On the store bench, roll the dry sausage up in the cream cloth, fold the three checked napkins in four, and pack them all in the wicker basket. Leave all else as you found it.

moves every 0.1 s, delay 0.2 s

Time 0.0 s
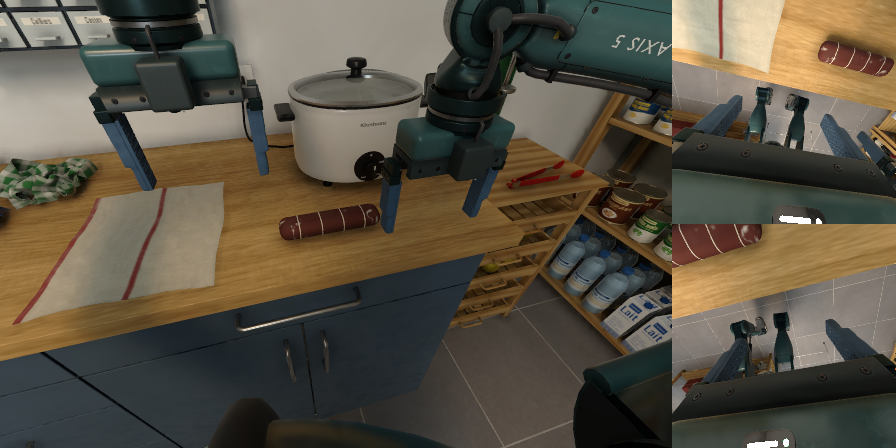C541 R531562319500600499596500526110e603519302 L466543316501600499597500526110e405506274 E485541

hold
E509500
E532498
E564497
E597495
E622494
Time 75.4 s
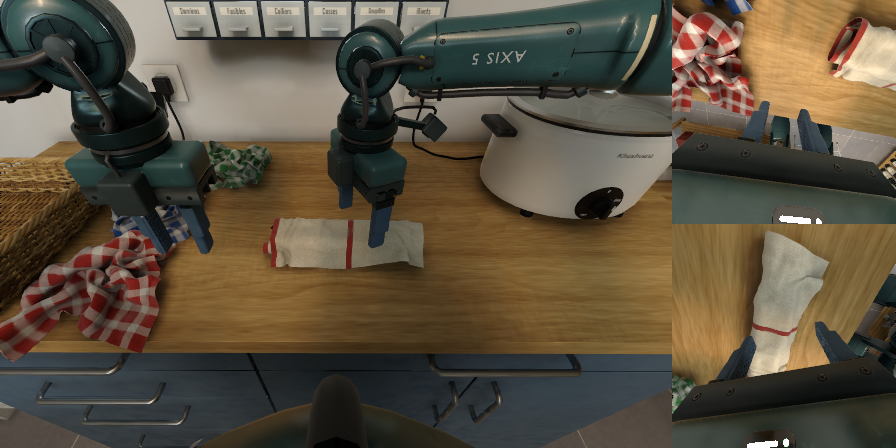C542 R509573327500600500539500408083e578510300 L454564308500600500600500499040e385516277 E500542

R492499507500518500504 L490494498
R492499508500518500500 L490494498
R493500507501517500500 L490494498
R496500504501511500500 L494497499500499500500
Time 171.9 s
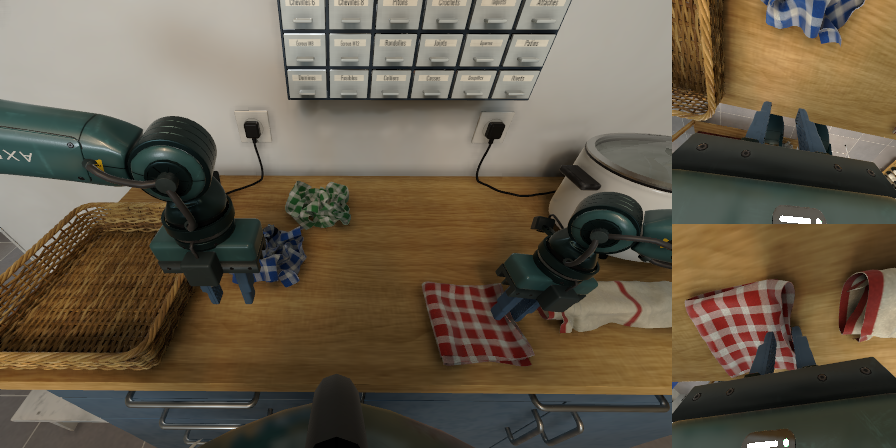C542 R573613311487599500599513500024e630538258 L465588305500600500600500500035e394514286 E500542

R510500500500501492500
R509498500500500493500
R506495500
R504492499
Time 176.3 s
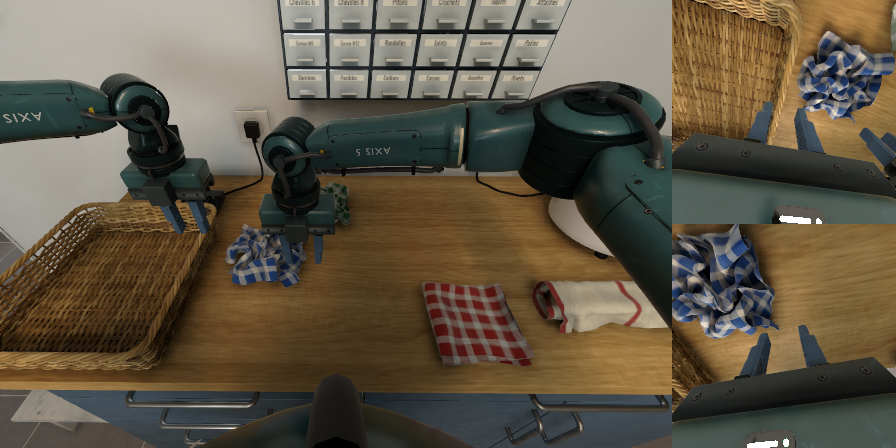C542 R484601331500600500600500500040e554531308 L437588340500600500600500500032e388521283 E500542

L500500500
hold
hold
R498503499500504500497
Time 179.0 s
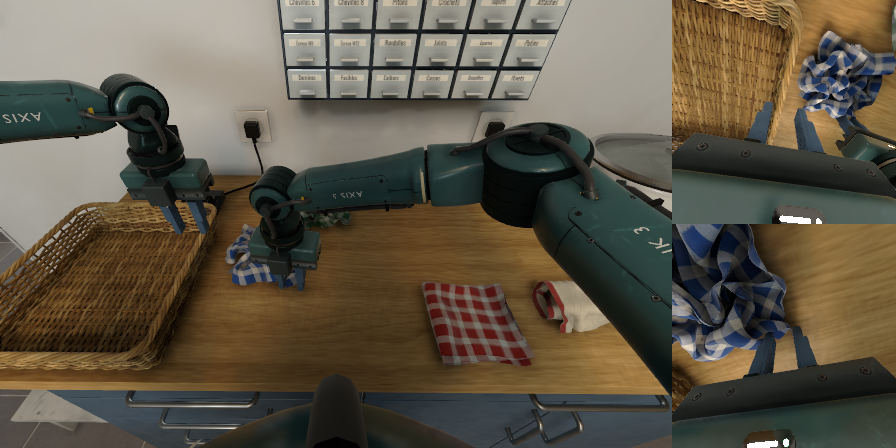C542 R479616329500600500599500486024e548539308 L437588340500600500600500500032e388521283 E500542

R499501500500501500496
R498501500
R498501500500500500495
hold
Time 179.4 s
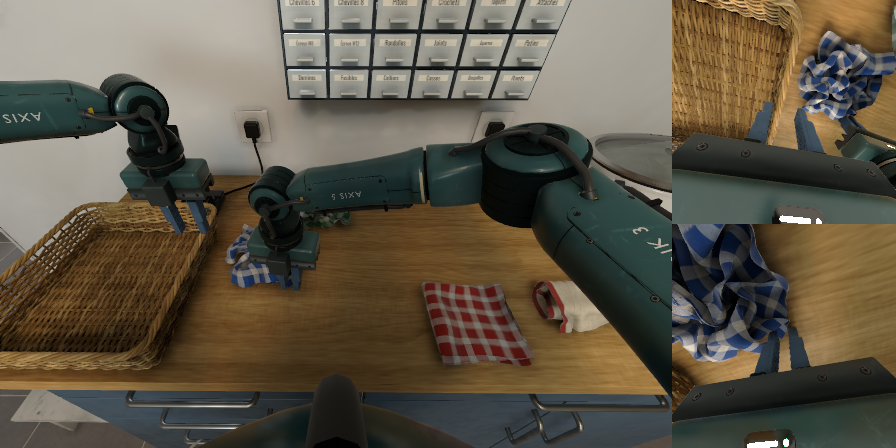C542 R479616329500600500599500485014e548539308 L437588340500600500600500500032e388521283 E500542

R499501500499500500497
hold
R499501500500500499495
R498501500
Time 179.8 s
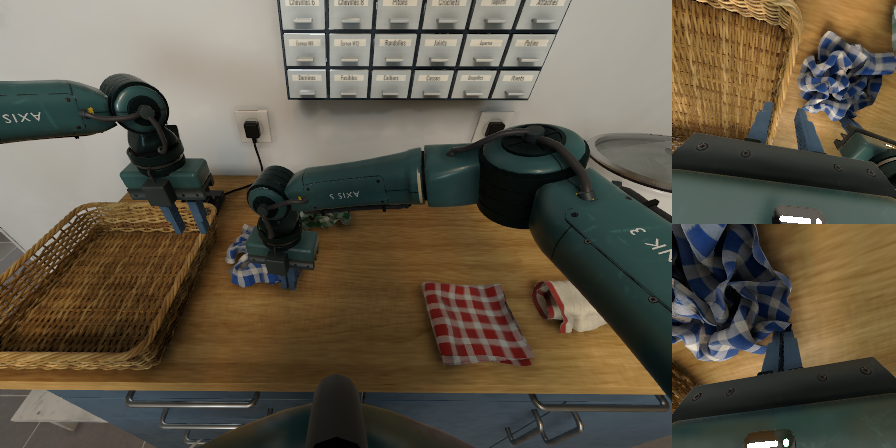C542 R478616329500600500599500486003e547540308 L437588340500600500600500500032e388521283 E500542

hold
hold
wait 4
R503497498
R505492497
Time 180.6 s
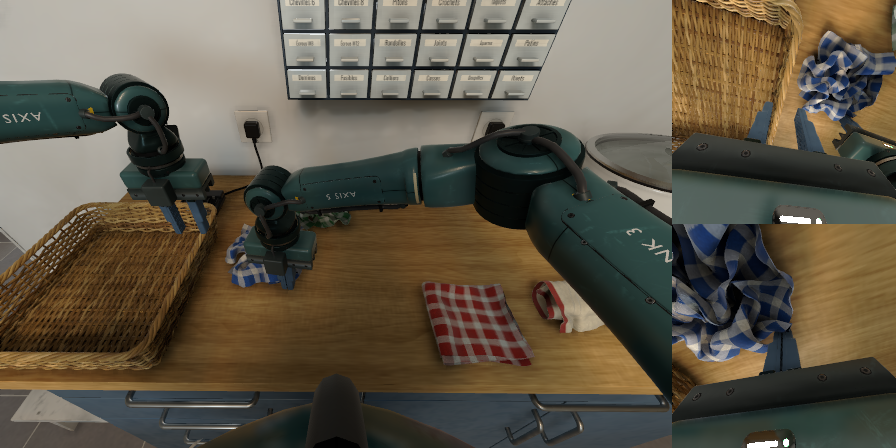C542 R478616329500600500599500486000e546540308 L437588340500600500600500500032e388521283 E500542

R507489498
R507489497
R508490497
R508491497
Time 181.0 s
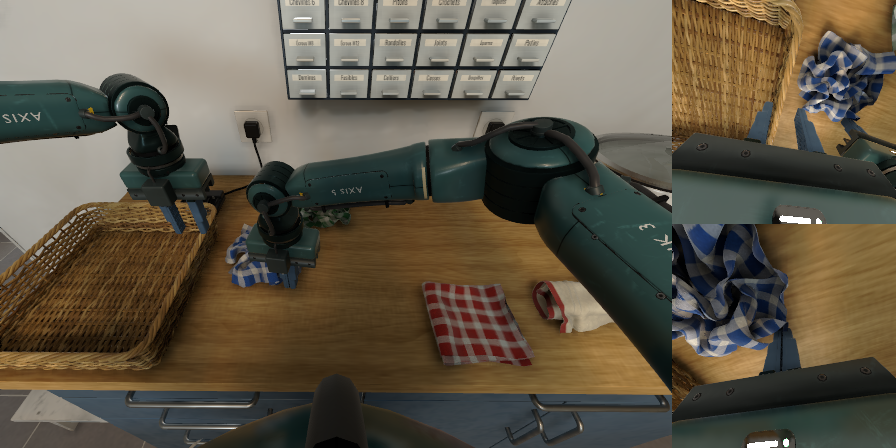C542 R480613328500600500599500486000e549538308 L437588340500600500600500500032e388520283 E500542

R510493498500499500500
R513494498500497500500
R514495497500497500500
R515496497499497500500
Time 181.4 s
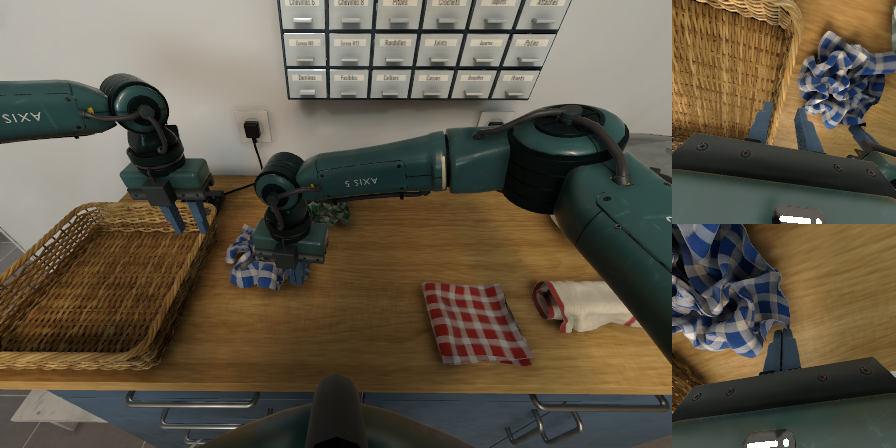C542 R483609327500600500599500486000e554535309 L437588340500600500600500500032e388521283 E500542

R515496497499497500500
R514496497500497500500
R509498498
hold
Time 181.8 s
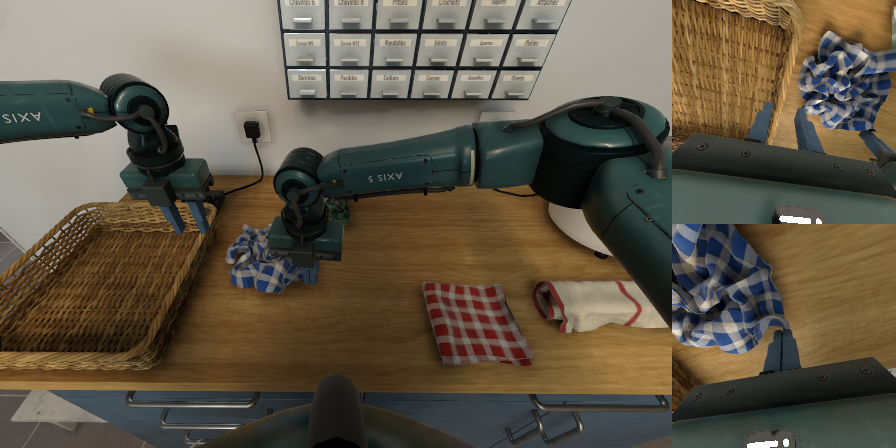C542 R490607326500600500600500491000e561533308 L437588340500600500600500500032e388521283 E500542

hold
hold
hold
hold
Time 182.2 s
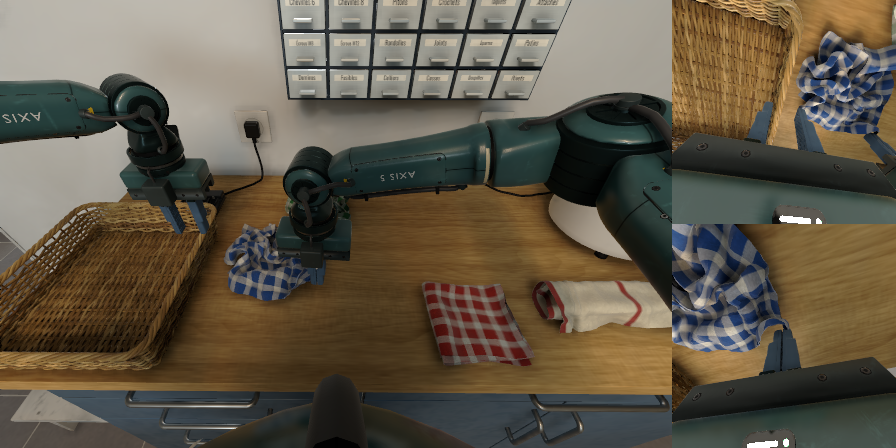C542 R492606325500600500600500493000e563533308 L437588340500600500600500500032e388521283 E500542

R508499499500499500500 L504501496
R517499499500498500500 L507503493
R521498499500498500500e519494497 L509503491
R520498499500498500500e517495497 L508503491
R520499499500497500500e519495496 L508503491
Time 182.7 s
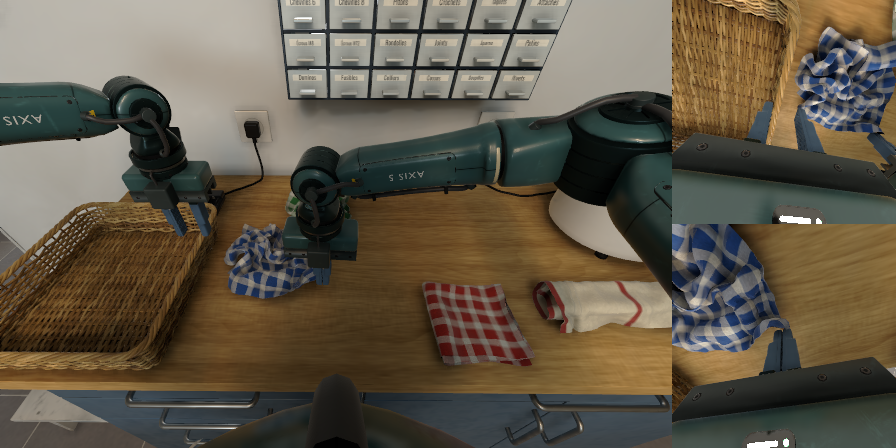C542 R497606325500600500600500494000e568531308 L439588338500600500600500500032e388521283 E500542

R520499499500497500500e518498496 L509503492
R520499499500498500500e519497495 L509503492
R520499499500498499500e518498495 L508503493
R520499499e517500495 L508503494
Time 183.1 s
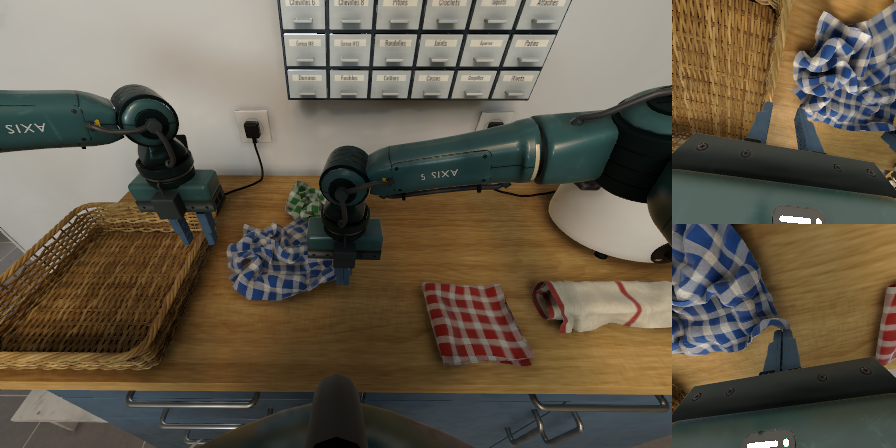C542 R506605324500600500600500498000e577530306 L443590334500600500600500500032e388520283 E500542

R519500499e518499494 L508504495
R520500500e519497493 L507504496
R520500500 L507504497
R520500500 L507504498
